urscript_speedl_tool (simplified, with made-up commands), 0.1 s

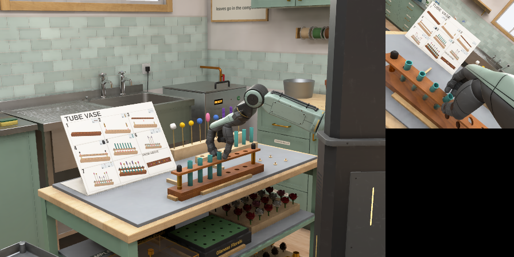R 93 464 1656, -6 100 4, -76 -7 64, 26, tips 20 33 149, 31 79 150, 8 79 150, -13 49 78. Base. Camera 592, 0 22 98, 100 1 0

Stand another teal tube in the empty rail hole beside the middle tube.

speedl(in_tool([-0.007, 0.016, -0.147, 0.00, 0.00, 0.00]), a=5)
rq_move(197)
set_thumb([0.000, 0.000, 0.000])
set_index([0.000, 0.000, 0.000])
set_middle([0.000, 0.000, 0.000])
set_ring([0.000, 0.000, 0.000])
set_base([0.000, 0.000, 0.00])
